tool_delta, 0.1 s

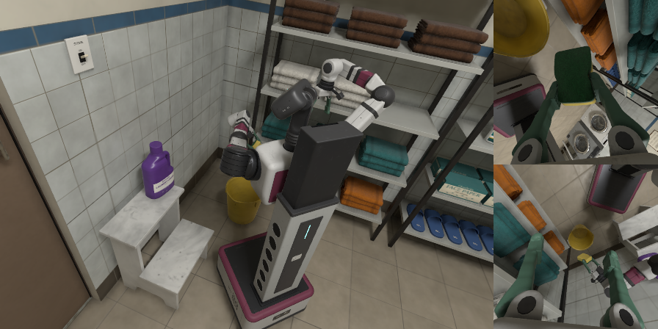R 402 528 1136, 0 100 0, -91 0 -42, 100. L 159 857 1303, 64 76 10, 57 -56 60, 44. Camera 1512, 8 61 79, 99 -12 0

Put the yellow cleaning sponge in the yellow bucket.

R500501500 L500505501499501501498
